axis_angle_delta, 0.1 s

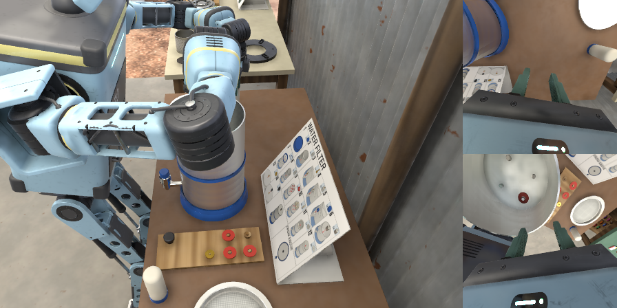R 320 -90 394, -12 -11 -99, 71 -70 -1, 53. L 425 248 270, 0 1 -100, 25 97 1, 39. Base. Camera 355 -800 962, 3 72 -69, 100 -6 -1

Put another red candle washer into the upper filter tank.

right position: 2.8 -5.3 -0.4; rotation: -0.88 0.45 0.12 0.2
left position: 0.0 -0.1 0.0
base: 0.0 0.0 0.0
